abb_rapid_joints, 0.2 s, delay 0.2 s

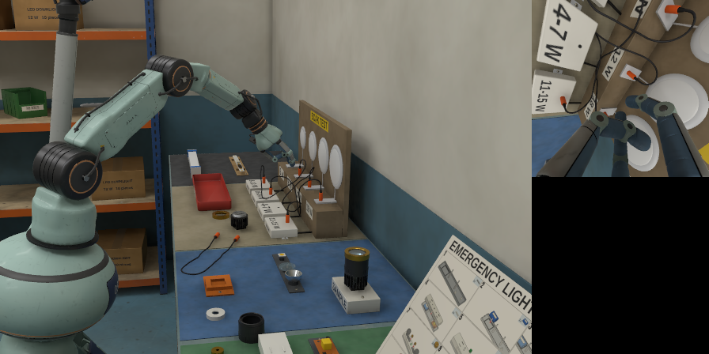R joints -43 46 64 -46 43 72, 599 434 192, 61 0 -80, 80 -3 61, 26, tips 0 28 102, 15 9 147, -15 9 147. Torso joints 252. Base. Camera 180 -1383 673, 18 95 -27, 98 -19 0
MoveAbsJ [-43.3,46.1,63.7,-46.4,43.3,72.2], vmax, fine, tool0;
g_MoveTo 26.2;
Set_thumb [0.0,28.4,102.1];
Set_index [14.8,8.7,146.5];
Set_middle [-15.2,9.1,146.8];
Set_torso [251.5];
Set_base [0.0,0.0,0.0];

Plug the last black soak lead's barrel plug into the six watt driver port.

MoveAbsJ [-39.5,41.4,65.5,-22.8,61.1,78.2], vmax, fine, tool0;
g_MoveTo 26.1;
Set_thumb [0.0,28.3,102.2];
Set_index [15.5,9.2,146.7];
Set_middle [-15.9,9.6,146.5];
Set_base [0.0,0.1,0.0];
